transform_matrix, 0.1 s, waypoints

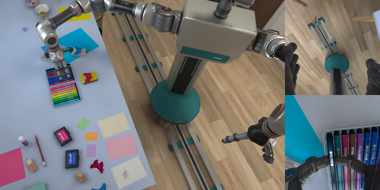R 267 -787 14, 2 11 -99, 84 53 7, 5, tips 0 -14 130, 23 96 135, 0 9 131, -23 97 134. L 661 129 368, 0 0 -100, 0 -100 0, 126, tips 0 76 145, 23 -74 147, 0 -74 147, -23 -74 147. Base. Camera 1004 -279 1115, -52 0 -86, -19 98 11
right matrix: -0.536 0.844 0.017 0.267 0.840 0.532 0.106 -0.787 0.081 0.071 -0.994 0.014; gripper: 0.005; thumb: 0.000 -0.014 0.130; index: 0.023 0.096 0.135; middle: 0.000 0.009 0.131; ring: -0.023 0.097 0.134
left matrix: 1.000 0.000 0.000 0.661 0.000 -1.000 0.000 0.129 0.000 0.000 -1.000 0.368; gripper: 0.126; thumb: 0.000 0.076 0.145; index: 0.023 -0.074 0.147; middle: 0.000 -0.074 0.147; ring: -0.023 -0.074 0.147
base: 0.000 0.000 0.000

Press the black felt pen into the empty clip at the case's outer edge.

right gripper: 0.000; thumb: 0.000 -0.012 0.128; index: 0.023 0.099 0.132; middle: 0.000 0.007 0.130; ring: -0.023 0.098 0.134
left matrix: 1.000 -0.001 -0.001 0.661 -0.001 -1.000 0.000 0.129 -0.001 0.000 -1.000 0.368
